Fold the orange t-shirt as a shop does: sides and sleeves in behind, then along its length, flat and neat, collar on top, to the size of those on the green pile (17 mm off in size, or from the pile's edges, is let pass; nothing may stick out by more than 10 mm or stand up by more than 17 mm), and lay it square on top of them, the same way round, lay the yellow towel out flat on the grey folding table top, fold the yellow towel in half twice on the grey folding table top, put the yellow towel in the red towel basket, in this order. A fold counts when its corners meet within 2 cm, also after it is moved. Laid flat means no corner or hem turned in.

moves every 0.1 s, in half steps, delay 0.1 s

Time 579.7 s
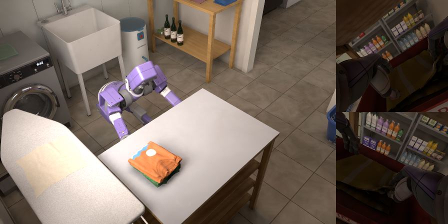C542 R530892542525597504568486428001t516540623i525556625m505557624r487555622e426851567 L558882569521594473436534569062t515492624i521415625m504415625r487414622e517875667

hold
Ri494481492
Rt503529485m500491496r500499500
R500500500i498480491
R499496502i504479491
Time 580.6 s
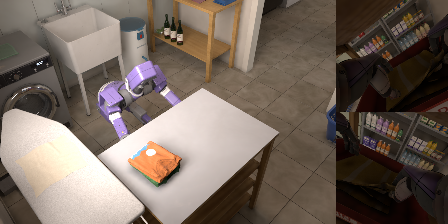C542 R529891542525597504568486428001t511540622i516557625m504556624r487552622e425850567 L558882569521594473436534569062t515492624i521415625m504415625r487414622e517875667

R494498508r500499500
R495500509
R496500507
hold
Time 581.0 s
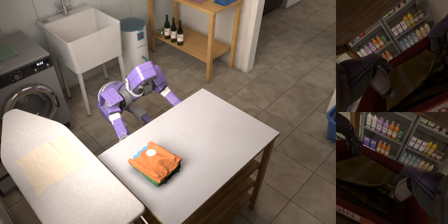C542 R528890544525597504568486428001t511541622i516557625m504557624r487551622e424850566 L558882569521594473436534569062t515492624i521415625m504415625r487414622e517875667

hold
hold
R500496500498500499500
R499492502497500497500
R499490502495500496500
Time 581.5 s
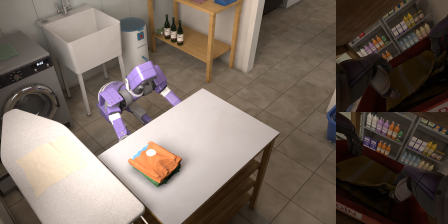C542 R528890544525597504568485428001t511541622i516558625m504557624r487551622e424851566 L558882569521594473436534569062t515492624i521415625m504415625r487414622e517875667

R500492500495500496500
R500492500495500496500
R499492502495500496500
R497494503
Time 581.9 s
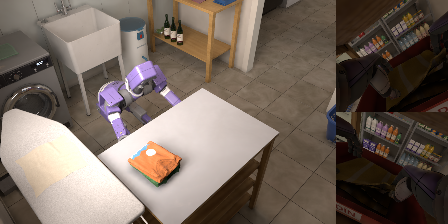C542 R528888544528596500567481429001t511541622i516558625m504557624r487551622e422851566 L558882569521594473436534569062t515492624i521415625m504415625r487414622e517875667

R495498503497502497500
R495498503
R496498505498500499500
hold
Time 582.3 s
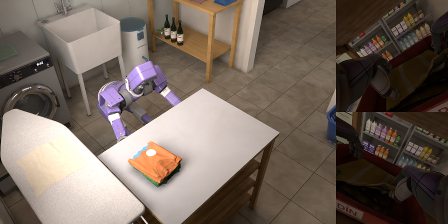C542 R527887545529596498566478429001t511541622i516558625m504557624r487551622e421851565 L558882569521594473436534569062t515492624i521415625m504415625r487414622e517875667

R499500502
hold
hold
hold
R500502503503500503500
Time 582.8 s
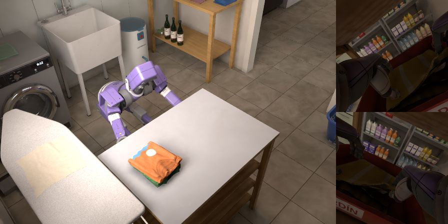C542 R527887545530595498567478429001t511541622i516558625m504557624r487551622e420852565 L558882569521594473436534569062t515492624i521415625m504415625r487414622e517875667

R498504506506500505500
R499506504506500505500e504490498
R499508502506500505500
R500510500505500504500
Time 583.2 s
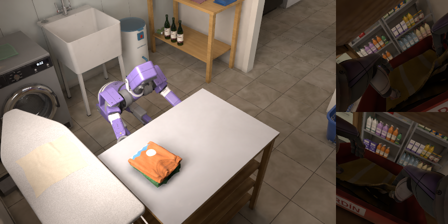C542 R527888546527596502567483428001t511541622i516558625m504557624r487551622e421851565 L558882569521594473436534569062t515492624i521415625m504415625r487414622e517875667

R501510498505500504500
hold
hold
hold
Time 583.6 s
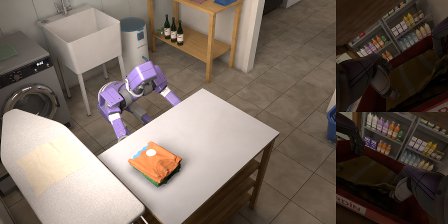C542 R527890546525597504568486428001t511541622i516558625m504557624r487551622e422850565 L558882569521594473436534569062t515492624i521415625m504415625r487414622e518875667

Rt507525488i503481492m500494497r500503500
R498500499502500501500t505505498i503497498m500506500r500509501
Rt504480502i504516500m500518501r499526501
R501500498t503471502i503518500m500522501r500527500
R503500500502500501500t502470501i502523500
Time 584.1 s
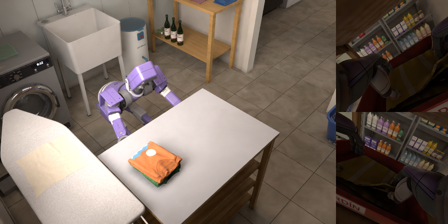C542 R526890546524597505568487428021t515531624i520566625m504569625r486569623e422850565 L558882569521594473436534569062t515492624i521415625m504415625r487414622e518875667

Rt500486500i501512500m500509500
R500500500t500497500i500505500m500503500
R500500500502500501500
Ri500499500
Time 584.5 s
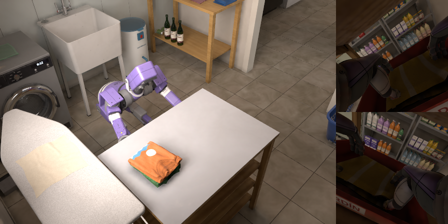C542 R527890546523597506568488428055t515511624i521582625m504581625r487582622e423850566 L558882569521594473436534569062t515492624i521415625m504415625r487414622e518875667

R501500498
hold
R500500500502500501500
R500500500
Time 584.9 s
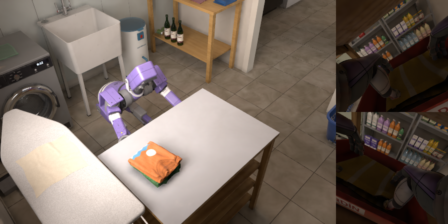C542 R527890546523597507568489428054t515512625i521581625m504581625r487582622e423850566 L558882569521594473436534569062t515492624i521415625m504415625r487414622e518875667

hold
R500500500502500501500
hold
R501500498
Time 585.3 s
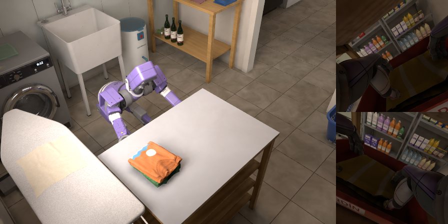C542 R527890546522597508568490427054t515512625i521581625m504581625r487582622e423849566 L558882569521594473436534569062t515492624i521415625m504415625r487414622e518875667

R501500498500500503500
hold
hold
hold
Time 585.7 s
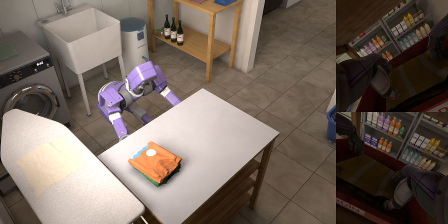C542 R527890546521598508568491427054t515512625i521581625m504581625r487582622e424849566 L558882569521594473436534569062t515492624i521415625m504415625r487414622e518875667

R497496500497500495500
R497490500490500490500
R499486502488500490500
R500484503488500490500
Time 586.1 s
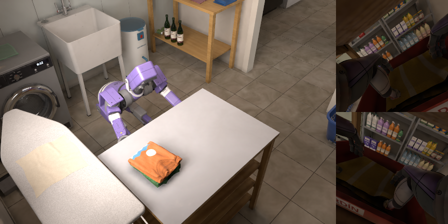C542 R527888546525597503568485428054t515512625i521581625m504581625r487582622e422850565 L558882569521594473436534569062t515492624i521415625m504415625r487414622e518875667

R499486502489500488500
R499486502490500490500
R499486502490500490500
R499486502489500491500
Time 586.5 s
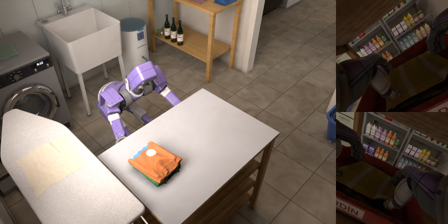C542 R527885546533594495566473430054t515512625i521581625m504581625r487582622e419851565 L558882569521594473436534569062t515492624i521415625m504415625r487414622e518875667

R499486502491500492500
R499486502492500491500
R504490495e497496497
R510494488498500499500e508490499
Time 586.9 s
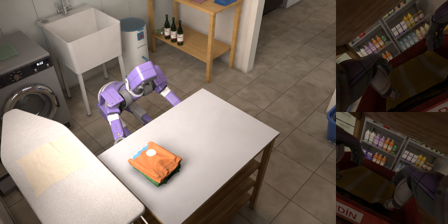C542 R527882546539591489564465432054t515512625i521581625m504581625r487582622e416853564 L558882569521594473436534569062t515492624i521415625m504415625r487414622e518875667

R514496486e513492503
R514496486e513494503
R514494486
R511496486
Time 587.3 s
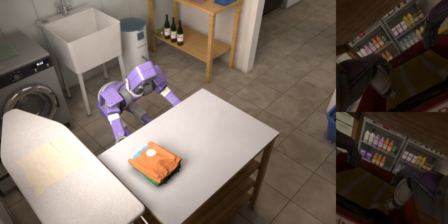C542 R530881543539591489564464432054t515512625i521581625m504581625r487582622e419851564 L558882569521594473436534569062t515492624i521415625m504415625r487414622e518875667

R508496491
hold
hold
hold
R493506502502500501500
